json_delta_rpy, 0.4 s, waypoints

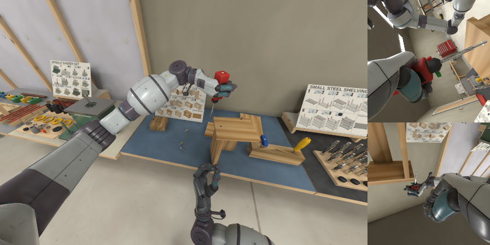R 451 -43 1010, 21 -32 93, 75 66 6, 0, tips 20 49 152, 31 64 155, 6 63 154. L 717 -82 1213, 34 -94 -9, 94 34 -8, 0, tips 13 -56 141, 27 -38 131, 8 -43 97. Base. Head 13 41. Camera 202 20 1442, 74 17 -65, 22 -98 0

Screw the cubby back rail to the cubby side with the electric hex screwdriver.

{"right": {"position": {"x": 0.5, "y": -1.2, "z": 0.2}, "rotation": {"roll": 0.1, "pitch": -0.1, "yaw": 0.0}, "thumb": {"thumb_x": 1.1, "thumb_y": 3.1, "thumb_z": 0.0}, "index": {"index_x": -0.1, "index_y": -1.0, "index_z": -0.2}, "middle": {"middle_x": -0.1, "middle_y": 0.8, "middle_z": 0.6}}, "left": {"position": {"x": 59.8, "y": -77.5, "z": 36.7}, "rotation": {"roll": 0.2, "pitch": 0.5, "yaw": 8.8}, "thumb": {"thumb_x": 4.5, "thumb_y": -20.4, "thumb_z": -8.7}, "index": {"index_x": -0.7, "index_y": 3.7, "index_z": -3.2}, "middle": {"middle_x": 0.8, "middle_y": 4.4, "middle_z": -4.1}}, "base": {"forward": 0.0, "left": 0.1, "turn_left": 0.0}}
